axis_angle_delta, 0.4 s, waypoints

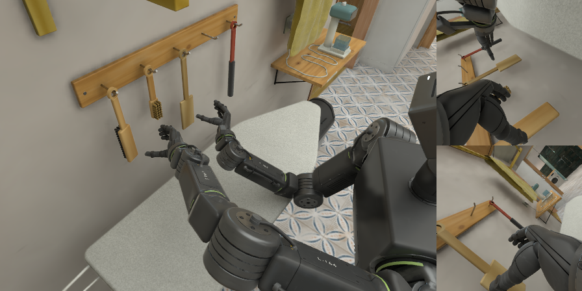R 586 -330 1098, 91 -40 6, -41 -91 3, 77, tips 12 -5 104, 18 84 105, 4 84 105, -10 85 102, -23 84 88. L 673 -109 1119, 93 -9 -34, 12 99 6, 68, tips 13 1 104, 17 -80 105, 4 -79 105, -11 -80 102, -23 -81 89. Camera 354 432 1744, 17 -68 -72, -96 -27 3

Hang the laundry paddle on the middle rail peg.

right position: 0.0 0.0 1.1; thumb: 0.0 0.0 0.0; index: 0.0 0.0 0.0; middle: 0.0 0.0 0.0; ring: 0.0 0.0 0.0; little: 0.0 0.0 0.0
left position: 0.0 0.0 1.1; gripper: 6.8; thumb: 0.0 0.0 0.0; index: 0.0 0.0 0.0; middle: 0.0 0.0 0.0; ring: 0.0 0.0 0.0; little: 0.0 0.0 0.0
